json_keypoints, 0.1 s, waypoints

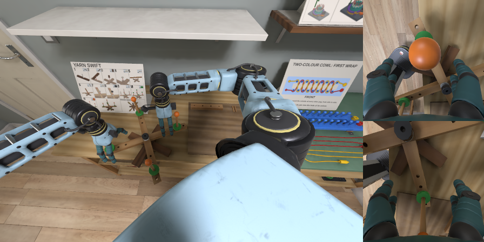R 414 -222 146, -1 0 -100, 85 -53 -1, 112, tips 19 -67 131, 19 66 131, -19 66 131, -19 -66 131. L 463 16 146, 1 0 -100, 68 -74 0, 112, tips 19 66 131, 19 -66 131, -19 -66 131, -19 66 131. Base. Head -42 55. Camera 109 -50 640, 43 -38 -82, -67 -75 0
{"right": {"points": [414.6, -221.6, 266.0, 357.9, -186.9, 146.3, 469.5, -256.9, 145.6], "thumb": [18.6, -66.5, 131.2], "index": [18.6, 66.0, 131.0], "middle": [-18.6, 66.1, 131.3], "ring": [-18.6, -65.8, 131.1]}, "left": {"points": [461.7, 15.9, 266.5, 507.1, -32.4, 146.7, 417.9, 64.5, 146.2], "thumb": [18.6, 66.1, 131.0], "index": [18.6, -66.1, 131.0], "middle": [-18.6, -66.1, 131.0], "ring": [-18.6, 66.1, 131.0]}, "base": [0.0, 0.0, 0.000], "head": [-0.728, 0.953]}

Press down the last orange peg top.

{"right": {"points": [434.4, -202.4, 266.7, 378.0, -167.6, 147.0, 489.8, -236.9, 146.5], "middle": [-18.6, 65.4, 131.0], "ring": [-18.6, -65.8, 131.2]}, "left": {"points": [439.8, -1.6, 268.0, 484.7, -49.5, 147.9, 394.8, 46.7, 148.2]}, "base": [0.0, 0.0, 0.001], "head": [-0.713, 0.947]}
